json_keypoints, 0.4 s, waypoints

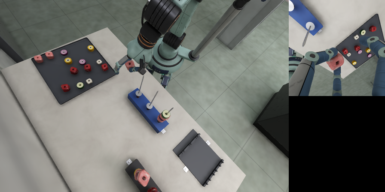R 452 -142 284, 10 -25 -96, -16 -96 24, 57, tips 0 -7 146, 50 29 147, -38 23 147. Base. Camera 773 -45 743, -44 0 -90, -32 93 16
{"arm": {"points": [439.6, -111.4, 399.3, 457.9, -105.1, 274.8, 445.6, -178.5, 292.9], "thumb": [0.0, -6.8, 146.1], "index": [50.0, 28.9, 146.8], "middle": [-37.9, 23.0, 146.9]}, "base": [0.0, 0.0, 0.000]}

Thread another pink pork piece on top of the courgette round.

{"arm": {"points": [453.4, -4.3, 435.6, 486.3, -7.4, 316.2, 494.5, -65.3, 335.9], "thumb": [0.0, -2.8, 144.0], "index": [50.2, 29.1, 146.8], "middle": [-28.9, 16.8, 145.6]}, "base": [0.0, 0.2, 0.000]}
